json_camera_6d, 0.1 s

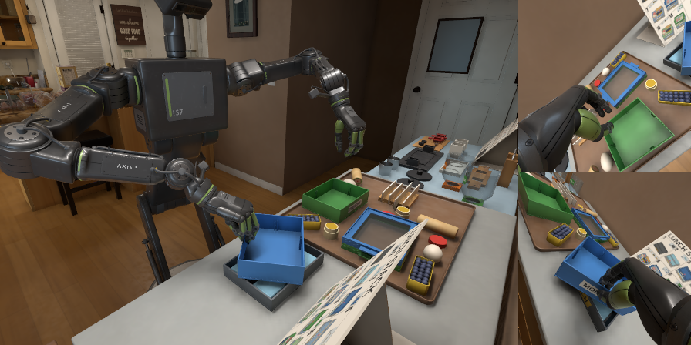R -36 159 709, 21 90 37, 97 -15 -19, 0, tips 15 41 124, 24 54 125, 6 54 125, -10 40 63, -21 39 57. L 272 -71 901, -5 89 45, -60 -39 70, 16, tips 15 -31 124, 24 -62 126, 6 -63 125, -10 -40 66, -21 -39 60. Base. Camera 512, 0 -92 -40
{"right": {"position": [-0.036, 0.159, 0.709], "rotation": [0.114, -0.402, 0.908, 0.971, -0.148, -0.188], "gripper": 0.000, "thumb": [0.015, 0.041, 0.124], "index": [0.024, 0.054, 0.125], "middle": [0.006, 0.054, 0.125], "ring": [-0.010, 0.040, 0.063], "little": [-0.021, 0.039, 0.057]}, "left": {"position": [0.272, -0.071, 0.901], "rotation": [-0.797, 0.235, -0.557, -0.602, -0.386, 0.699], "gripper": 0.016, "thumb": [0.015, -0.031, 0.124], "index": [0.024, -0.062, 0.126], "middle": [0.006, -0.063, 0.125], "ring": [-0.010, -0.040, 0.066], "little": [-0.021, -0.039, 0.060]}, "base": [0.000, 0.000, 0.000]}

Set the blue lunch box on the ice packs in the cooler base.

{"right": {"position": [-0.037, 0.147, 0.703], "rotation": [0.114, -0.398, 0.910, 0.957, -0.203, -0.209], "gripper": 0.000, "thumb": [0.018, 0.062, 0.114], "index": [0.021, 0.043, 0.121], "middle": [0.005, 0.043, 0.119], "ring": [-0.010, 0.040, 0.060], "little": [-0.020, 0.039, 0.055]}, "left": {"position": [0.272, -0.071, 0.901], "rotation": [-0.797, 0.235, -0.557, -0.602, -0.386, 0.699], "gripper": 0.017, "thumb": [0.015, -0.031, 0.124], "index": [0.024, -0.063, 0.125], "middle": [0.005, -0.063, 0.125], "ring": [-0.010, -0.040, 0.066], "little": [-0.021, -0.039, 0.060]}, "base": [0.000, 0.000, 0.000]}
